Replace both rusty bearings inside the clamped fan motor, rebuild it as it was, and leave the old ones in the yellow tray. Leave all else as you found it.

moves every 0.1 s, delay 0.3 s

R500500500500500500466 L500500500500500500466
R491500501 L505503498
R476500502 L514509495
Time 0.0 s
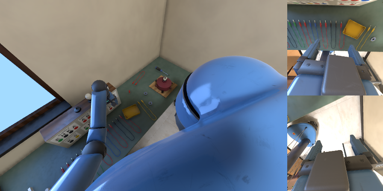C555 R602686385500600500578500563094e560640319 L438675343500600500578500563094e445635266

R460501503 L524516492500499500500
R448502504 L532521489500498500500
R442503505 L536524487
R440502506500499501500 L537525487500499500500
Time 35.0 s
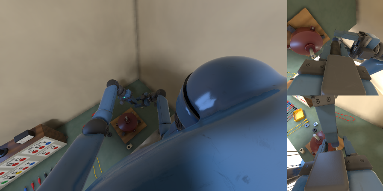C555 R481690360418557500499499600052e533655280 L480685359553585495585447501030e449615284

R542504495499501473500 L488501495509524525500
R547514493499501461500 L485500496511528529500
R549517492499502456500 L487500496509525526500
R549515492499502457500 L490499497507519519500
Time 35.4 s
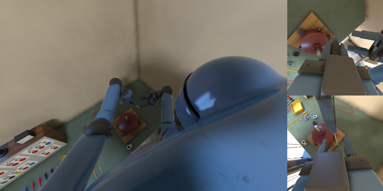C555 R495686359428570500500500600052e533655280 L477685358536593494591463483030e452616283

R542511493499502464500 L494498499504510511500
R531507496499501473500 L498499500501503504500
R517504498500500484500
R505501500500500494500 L500500500
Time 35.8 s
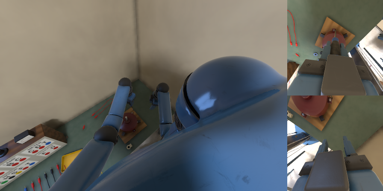C555 R516693356481598500502500600052e533655279 L472685357501600500587499450030e459622279

hold
hold
L501503505500503499500
L501506509500505499500
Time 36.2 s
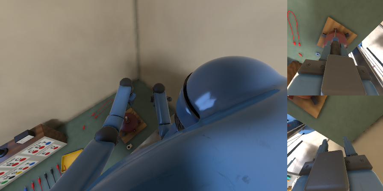C555 R522694355500600500503500600052e533655279 L472685357499600500586500450030e460622278

R500500500 L500509507
L500512503501501500500
L500512501
L500509500
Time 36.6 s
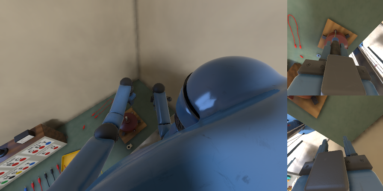C555 R522694356500600500503500600052e533655279 L472687360500600500584499446030e460619281

L500507500
L500506499
L500504500
hold
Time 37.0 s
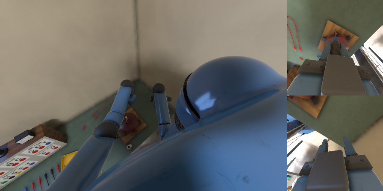C555 R522694356500600500503500600052e533655279 L472692360500600500584500445030e460617282

L500499500
hold
hold
L500501499
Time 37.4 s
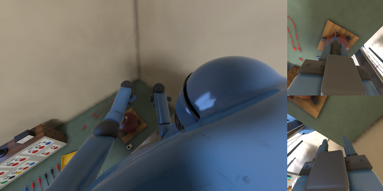C555 R522694355500600500503500600052e533655279 L472693360500600500584500445030e460616283

L500502500
L500502500
L500500500
hold
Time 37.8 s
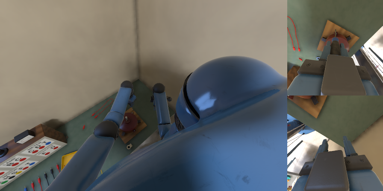C555 R522694356500600500503500600052e533655279 L472694360500600500584500445030e460617283

hold
L500501500
L500502500
L500501500
hold
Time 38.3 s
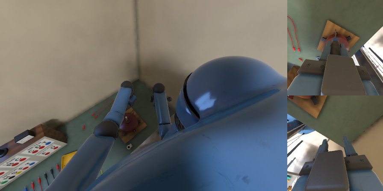C555 R522694356500600500503500600052e533655279 L472694360500600500584500445030e460616283

hold
L500501500
L500502500
hold
hold
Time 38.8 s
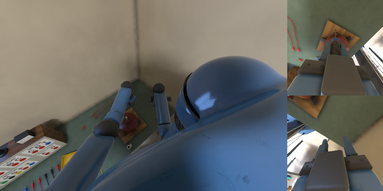C555 R522694355500600500503500600052e533655279 L472695360500600500584500445030e460616283

L500501499
L500502499
L500502500
hold
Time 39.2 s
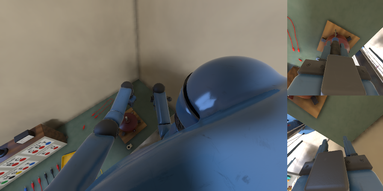C555 R522694356500600500503500600052e533655279 L472696360500600500584500445030e460615284

hold
hold
L500499499
Le500506499
Re500507502 Le500510498
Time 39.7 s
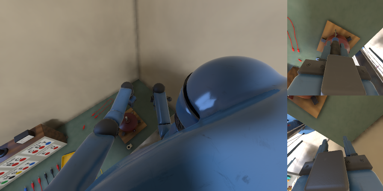C555 R522694356500600500503500600052e533655279 L472696360500600500584500445030e460614284

Re500508502 L500500500e500510499
Le500508500
hold
hold
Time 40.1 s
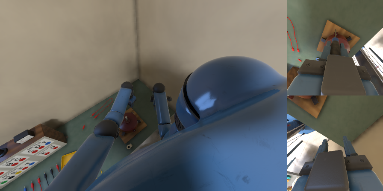C555 R522693356500600500503500600052e533655279 L472695360500600500584500445030e460615283

hold
hold
L502498502
L503496504500502501500
L504496503499513501500
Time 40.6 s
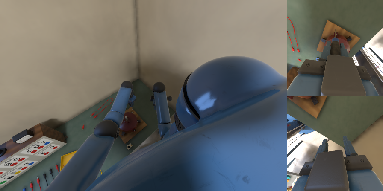C555 R522692356500600500503500600052e533655279 L472694360500600500584500445030e460616283

L504498501499524500500
L504499500500529500500
L504500498500528500500
L502503498500517500500
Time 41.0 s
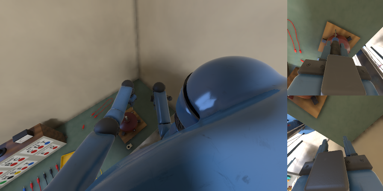C555 R522692356500600500503500600052e533655280 L473693361499600500579500439030e461612285

L500506498
L500504499
hold
hold
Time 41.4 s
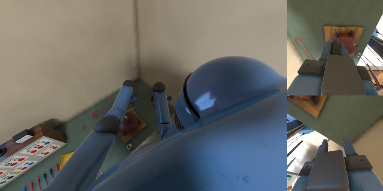C555 R522692356500600500503500600052e533655280 L474694361499600500552500414030e462612286

hold
L497500501501476500500
L494500502501451500500
L493500501500442500500
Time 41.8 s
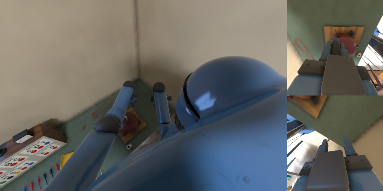C555 R522692355500600500503500600052e533655279 L474695360499600499551500414030e462611286

L493499500500441500500
L493499498500441500500
L493499496500441500500
L494499494500440500500
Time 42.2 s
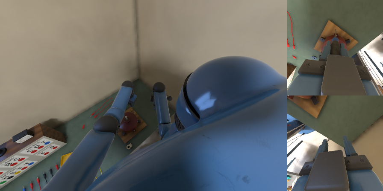C555 R522692356500600500503500600052e533655280 L472695361499600500594501467030e461611286

L496499494501440500500
L497500493501441500500
L499500492500441500500
L501500492500441500500
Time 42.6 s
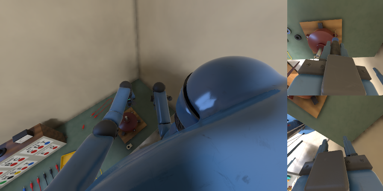C555 R522692356500600500503500600052e533655279 L469695359500600500584501554030e459616283

L503499493500441500500
L504500493500441500500
L505499493499445500500
L505496492498465499500
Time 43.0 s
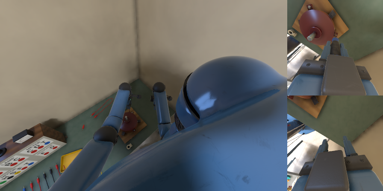C555 R522692356500600500503500600052e533655279 L469695356500600500511500599030e459622279

L503493493496491498500
L500495496495523499500
L497497499495547500500
L495498502497557500500
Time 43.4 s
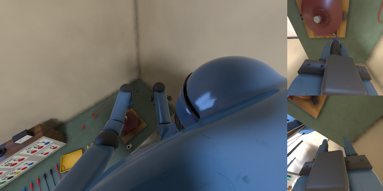C555 R522692355500600500503500600052e533655279 L470694355498600504450496586030e460626274

L496498506499560500500
L498500508500560500500
L500500508500559500500
L503499507500559500500
